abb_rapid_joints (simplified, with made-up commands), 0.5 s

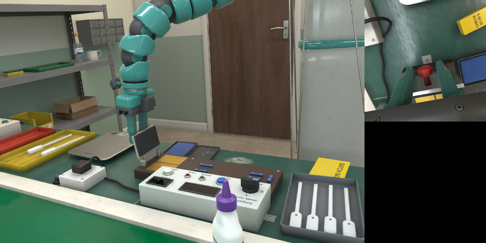R joints 20 18 20 3 21 -24 -130, 437 -667 92, -3 -7 -100, -94 35 0, 35. Torso joints 881. Camera 1230 -418 374, -94 -15 -29, -14 99 -7
MoveAbsJ [20.3,17.7,20.3,3.0,20.5,-23.5,-130.5], v10, fine, tool0;
g_MoveTo 34.9;
Set_torso [880.6];

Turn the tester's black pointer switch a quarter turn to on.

MoveAbsJ [10.4,16.1,26.5,4.6,28.9,-26.2,-129.3], v80, fine, tool0;
